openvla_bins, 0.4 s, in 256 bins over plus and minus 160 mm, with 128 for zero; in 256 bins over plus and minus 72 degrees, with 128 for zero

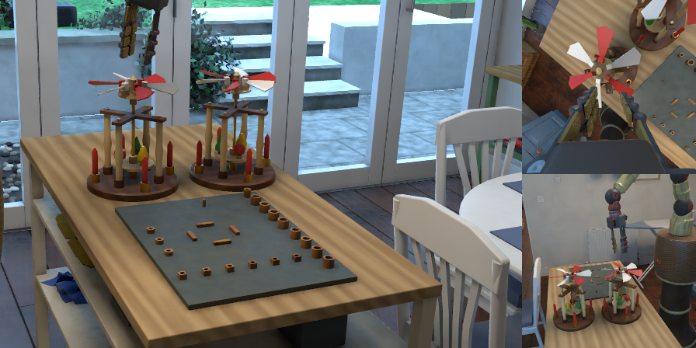R -286 -284 1961, -21 85 49, 88 38 -28, 43. Base. Camera 1561, 5 -94 -33

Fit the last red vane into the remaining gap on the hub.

109 148 58 122 130 123 174 128 128 128
